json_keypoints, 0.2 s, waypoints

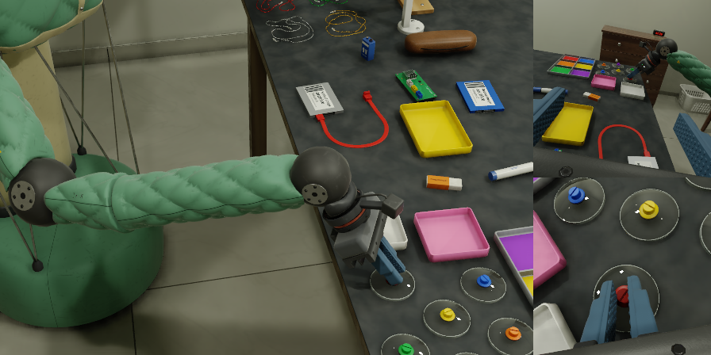R 1079 -133 30, 57 22 -79, 36 -93 0, 13. L 701 328 230, 71 -69 -11, -70 -71 -4, 110. Camera 1437 -912 966, -46 59 -66, 79 62 0
{"right": {"points": [1011.1, -159.3, 125.1, 1073.1, -117.6, 29.8, 1085.0, -148.4, 29.8]}, "left": {"points": [615.3, 411.1, 242.9, 655.7, 281.8, 226.9, 746.4, 374.7, 232.3]}}

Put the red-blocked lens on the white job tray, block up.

{"right": {"points": [1011.2, -159.8, 125.5, 1073.8, -120.1, 30.0, 1084.2, -147.1, 30.0]}, "left": {"points": [615.3, 411.0, 243.0, 655.6, 281.6, 227.0, 746.4, 374.6, 232.4]}}
